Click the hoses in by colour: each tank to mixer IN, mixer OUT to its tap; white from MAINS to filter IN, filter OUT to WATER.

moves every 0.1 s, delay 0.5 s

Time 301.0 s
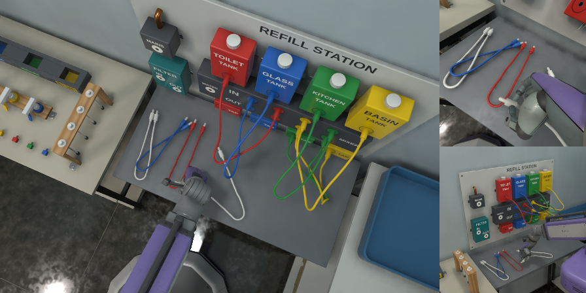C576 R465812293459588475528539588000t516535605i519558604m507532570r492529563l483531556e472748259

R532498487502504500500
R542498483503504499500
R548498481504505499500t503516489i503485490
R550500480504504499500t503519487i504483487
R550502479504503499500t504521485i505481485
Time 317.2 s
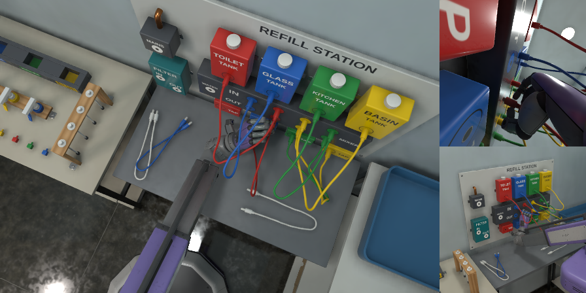C576 R538762330598484508484402507004t518531604i518565605m506536587r491532578l482532570e486783301

hold
Rt500504500i501495499
Rt500498499i500499500
Rt501508494i502490494m500500498r500499498l501500499
Rt503519487i504481486m500498496r500499496l501499497
Rt504526482i506477479m500498496l502499496
Ri505478481m500498496r500499496l502499496
R501498501501500500500t504527481i506477481m500498496r500499496l502499496
R502498502502499499500t503527480i505478483m500499496r500499496l501499496
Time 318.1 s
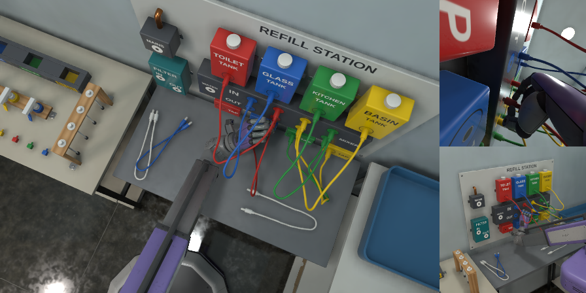C576 R538762330598484508484402507000t518534604i519560604m506536586r491532578l482532570e486783301

R503499505503498499500t504527479m500499496r500499496l501499496
R505500508504497498500t505527478m500499496r500499496l500499496
R506500510504496498500m500499496r500499496l500500497
R507501511504495498500i505477480m500499496r500499496
R507501511503496499500i506477480m500499496r500499496l500501498
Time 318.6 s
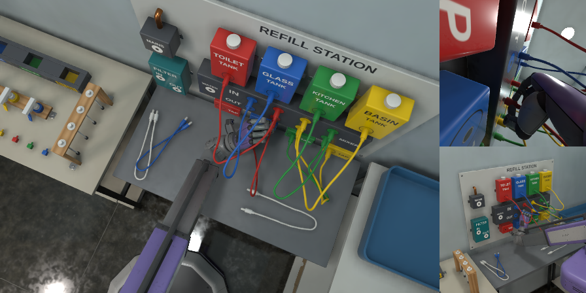C576 R538761331598484508483402506000t517535605i519557602m507533580r492530573l484531563e486784301

R507501509
Rm500500497r500500496
R506500507
R506499508499501500500
R505498507499502501500m500501498r500501497
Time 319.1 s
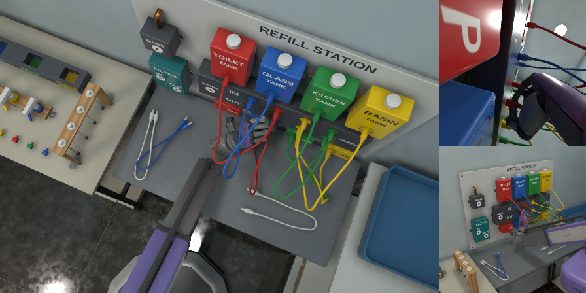C576 R539761333597480513480402498000t513537605i519558603m507532574r492528568l483530558e488786303

R505498505498502501500
R504498503497502501500
R503499500497502501500
R502499498497502502500
hold
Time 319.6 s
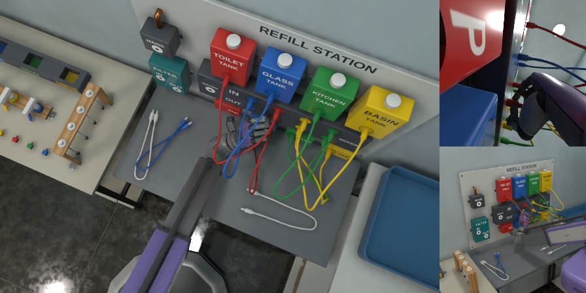C576 R539761333597480513480402498000t513537604i519558603m507532571r492528565l483531557e488786303

R502499499
R502499499500501500500
hold
hold
Rt503515491i503487492r500500499
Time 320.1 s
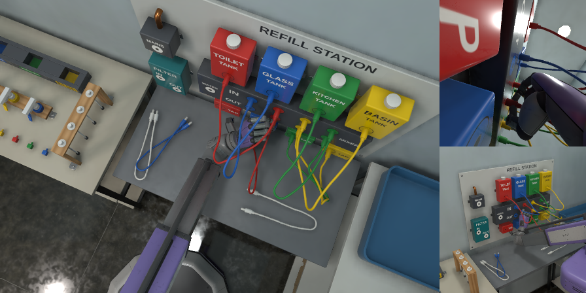C576 R539761332598483512482402503000t515537605i519558603m507533570r492529564l483531557e487784302

Rt499500500i500501500r500500501l500501500
Rt500499500r499500500l500500499
Rr500500499l500499500
Rt501499499i500499500r500500499l500499500
R502499499t501499499i500501500l500500501
Rt500495499i499504501m500500501r500500501
Rt501492501i498508502m500500503r500501507l500500502
Rt502493499i498508502m500502511r500501506l500501506
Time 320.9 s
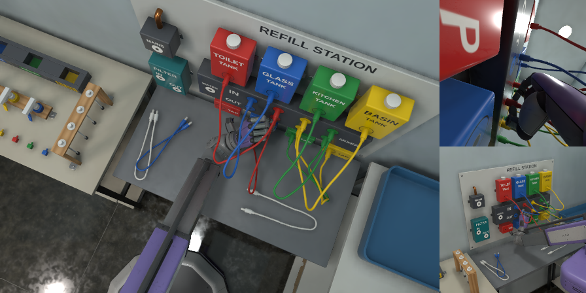C576 R539761332598483511482402503000t515535605i519560603m507533570r492529564l482530556e487784302

Rt502498499i499504501m500501507r499502509l500500510
R498500499i500500501m500503511r499502508l500501509
R493500500t501502500i500498500l500501508
R486502498m499502507l500501504
R478503495500500501500r500500501
R474505493502500505500l500501502
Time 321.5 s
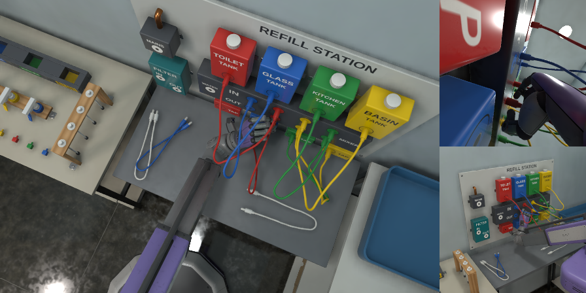C576 R539761332598483511483402503009t517527604i517568605m507534578r492530571l482531562e487784302

R473507494504500511500m500501501
R475512498507500519500m500501501
R476515504510499527500
R475518508511499532500
R474519509511499534500
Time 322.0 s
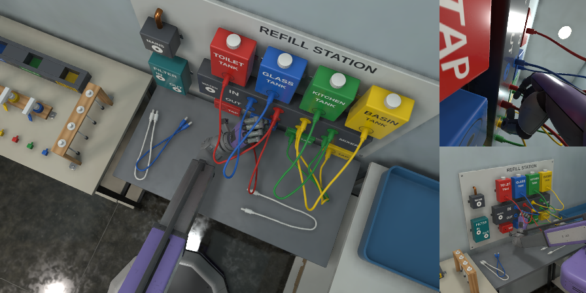C576 R531763331598485511485401503007t518529604i518567605m506536586r491531578l482532569e480784301

R473520510511500535500
R471520510511500535500
R468522511510500535500
R465524512509499536500
R460527514509499536500
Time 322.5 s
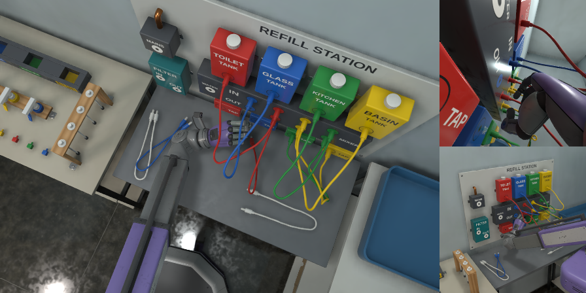C576 R518773333595528514530405487007t518529604i518567605m506536586r491531578l482532570e459774304

R455530514508499534500
R451532515507498532500
R448533517506498529500
R446533517505498525500
R446534517503498521500
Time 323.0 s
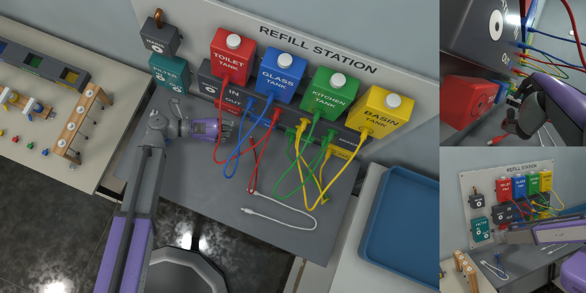C576 R500787340563574524577443473007t518529604i518567605m506536586r491531578l482532570e445757309

R453533514502497517500
R463531511502498513500
R476526507501499509500
R488518503
R497510500500499502500
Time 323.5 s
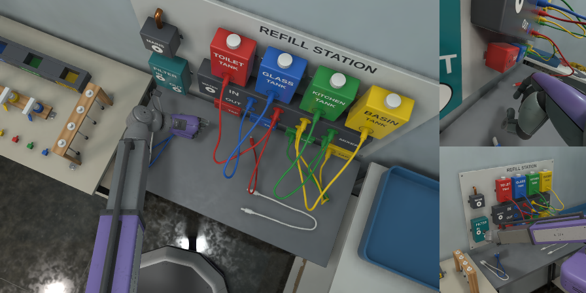C576 R472805349523591534595486472007t518529604i518567605m506536586r491531578l482532570e434755313

hold
hold
hold
R500504499
R499510498499499500500
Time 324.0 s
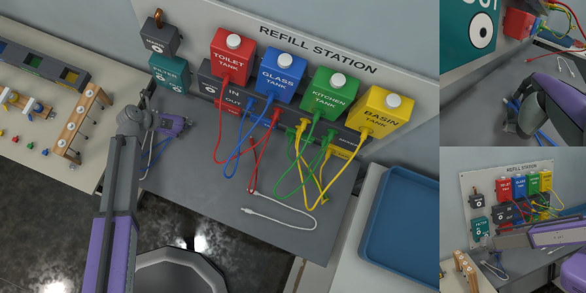C576 R460816353511593536596499474007t518529604i518567605m506536586r491531578l482532570e428762316

R497515499
R495515500499499501500
R494512500
R494507500
R496504500
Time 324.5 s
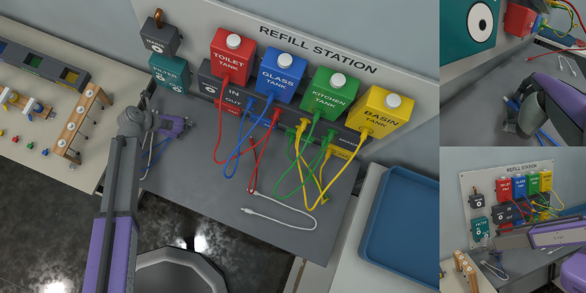C576 R460819353510593535597499474007t518529604i518567605m506536586r491531578l482532570e428763316

hold
R500504500
hold
hold
hold
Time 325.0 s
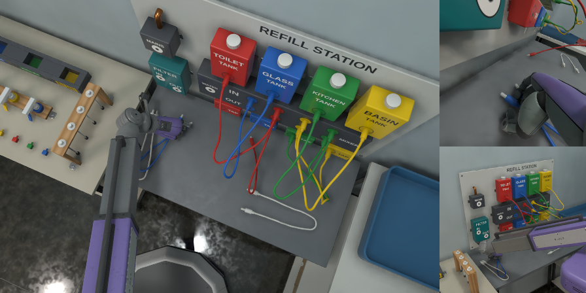C576 R457823353510593534597499475007t518529604i518566605m506537587r491531578l482532570e426767317

Rt500502500i500498500
Rt500505500i501496500
Ri501496500
Ri501495500
Rt500502500i500495499
Ri500495499
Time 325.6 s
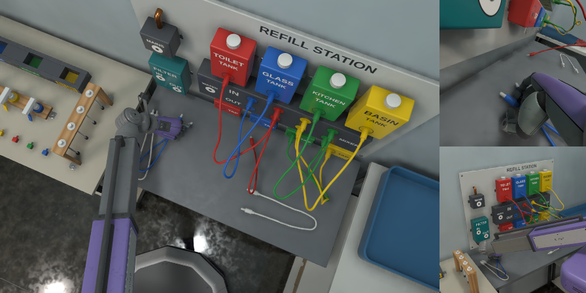C576 R457823353510594534597499475007t518529604i518566605m506537587r491531578l482532570e426767317

Rt501504497i501493496m500499499
Rt502515490i504485489m501498496r500499496l501499497
Rt503524483i505478481l501499496
Rt503525482i505479482m501498496r500499496l502499496
R500502501t504528479i506478482m500498496r500499496l502500496
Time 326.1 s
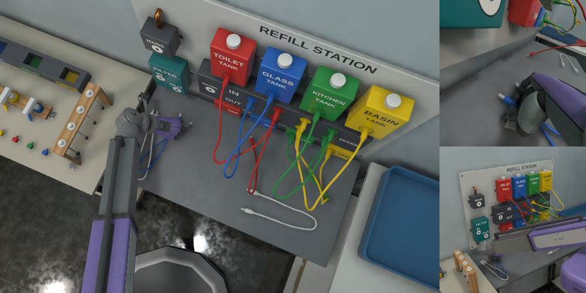C576 R457823353510594534597499475000t517534604i519560605m506536586r491531578l482532570e426767317

R500500501i505478482m500498496r500499496l501500496
R500494500t504527478m500499496r500499496l501499496
R501484499501500500500t504527477m500499496r500499496l500499496
R501473498501501498500i506477480m500499496r500499496l501500496
R501462496500502496500m500499496r500499496
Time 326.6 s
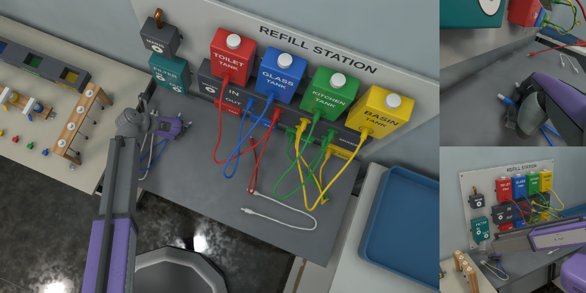C576 R457823353510594534597499475000t518535604i520557602m507534582r492530575l483531566e426767317

R501454495500504494500t504526476m500499496r500499496l500500498
R502447494500505493500m500500496r500500496l500500498
R503444495499506492500
R505443495499505492500
R505443494500504493500m500500498r500500497
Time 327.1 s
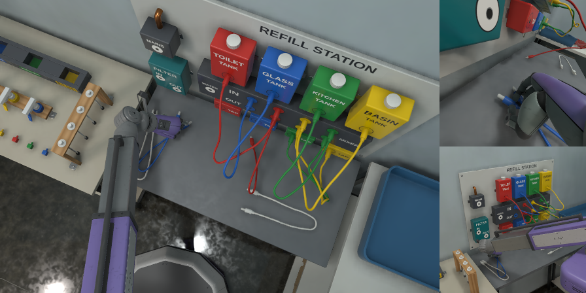C576 R457816353511593535597498474000t517536605i519558603m507532576r492529569l484531559e425760316

R506443493500504495500
R507443493500504495500
R508444494499503494500
R508446493497502493500
R508448493495502490500
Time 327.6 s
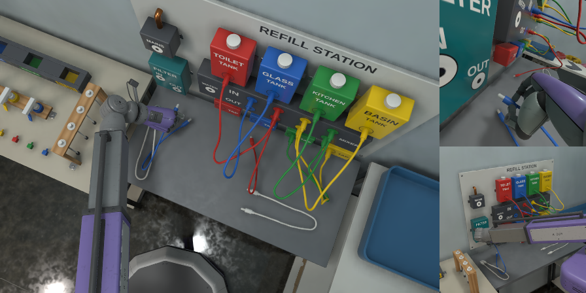C576 R459789351525591532593486467000t518537605i519558604m507532572r492529565l483531556e422740316

R509450494494502487500
R509453494493502485500
R509455494492503483500
R508460494492503484500t504526475i506477481
R507467496493502487500
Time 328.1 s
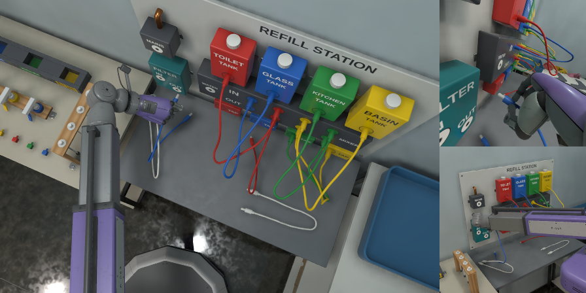C576 R462761347536589528590476463000t518537605i519558604m507532570r492528564l483531556e421720315

R505477496495502490500
R503486497497501494500
R502494498
R502497499
R501499499500500499500
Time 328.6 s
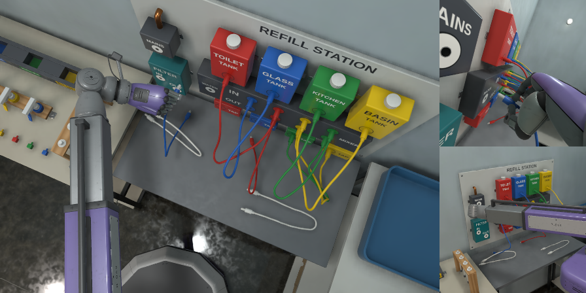C576 R467739344558580516579450464000t518537605i519558604m507532570r492528564l483531556e418712318

R501499499t503526474
hold
hold
hold
hold
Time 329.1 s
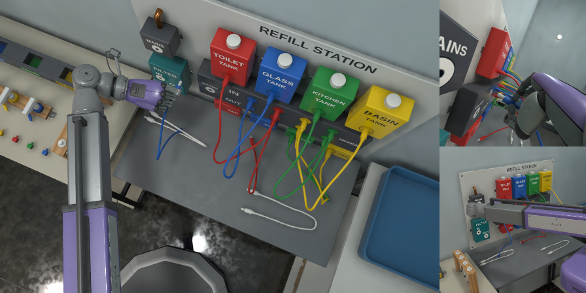C576 R468733344564576512575443465000t518537605i519558604m507532570r492528564l483531556e418711318

hold
hold
hold
R501496499
R502491500499500499500
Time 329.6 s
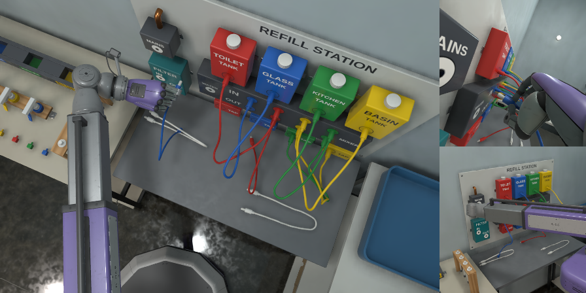C576 R468733344564576512574442465000t518537605i519558604m507532570r492528564l483531556e418711318

R502484501499499498500
R502477502499498498500
R501471501499498498500t503526473i505477482
R501468497499498498500
R499472489
R497477481500499499500
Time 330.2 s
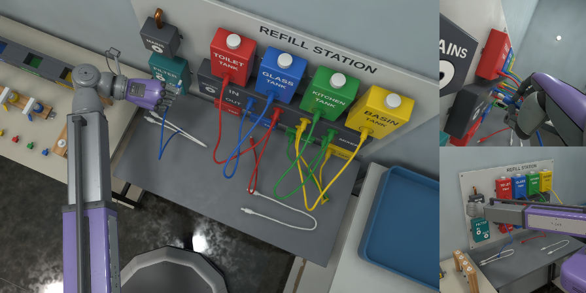C576 R468731344565575511574441466000t518537605i519558604m507532570r492528564l483531556e418709319

R494487471
R492494464
R492499463
R494501467
R496502475
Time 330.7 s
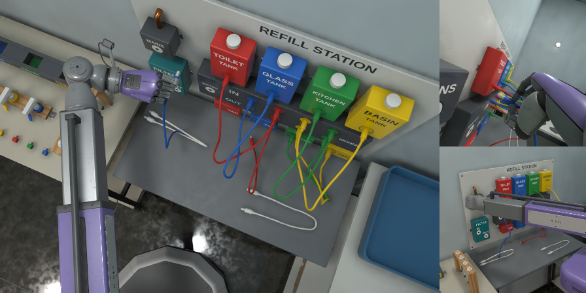C576 R468718342567573512573439469000t518537605i519558604m507532570r492528564l483531556e417699315

R497501483
R499500492
hold
hold
hold
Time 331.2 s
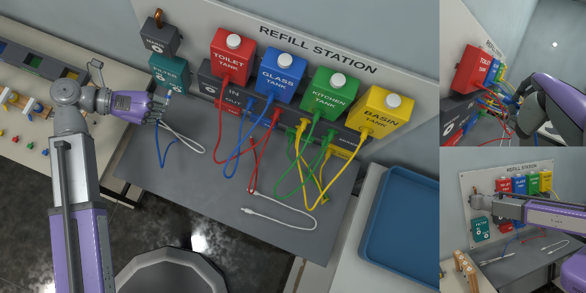C576 R464716326567573513573439469000t518537605i519558604m507532570r492528564l483531556e414699299

hold
Rt503526472i505477483
hold
hold
hold
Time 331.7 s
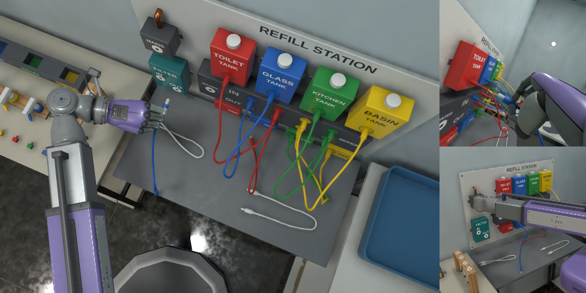C576 R463717324567573513573439469000t518537605i519558604m507532570r492528564l483531556e414699297

hold
hold
hold
hold
hold
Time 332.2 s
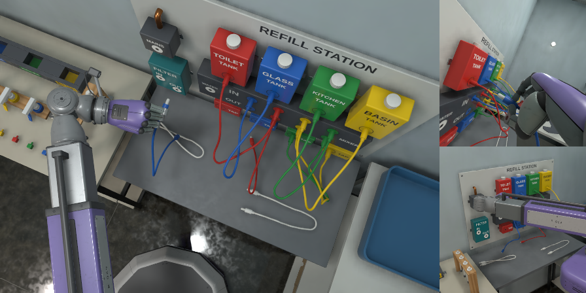C576 R463717324567573513573439469000t518537605i519558604m507532570r492528564l483531556e414699297

hold
hold
hold
hold
hold
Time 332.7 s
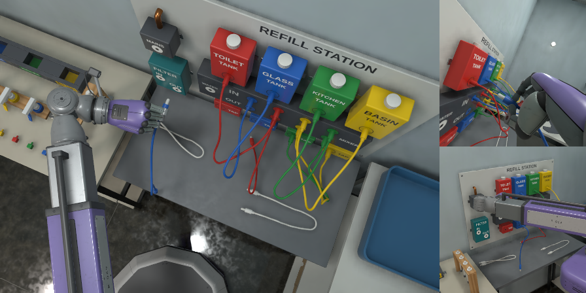C576 R463717324567573513573439469000t518537605i519558604m507532570r492528564l483531556e414699297

hold
hold
hold
hold
Rt504526471i505477484
